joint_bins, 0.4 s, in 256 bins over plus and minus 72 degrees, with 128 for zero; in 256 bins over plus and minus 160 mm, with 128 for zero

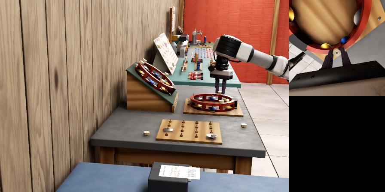R joints -17 110 91 118 73 80 -156, 550 -294 68, 1 -1 -100, 83 -55 1, 24. Torso joints 560. Base. Camera 797 1612 490, 8 -97 -23, -100 -9 1

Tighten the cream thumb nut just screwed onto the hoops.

128 127 127 128 129 129 140 0 128 128 128 128
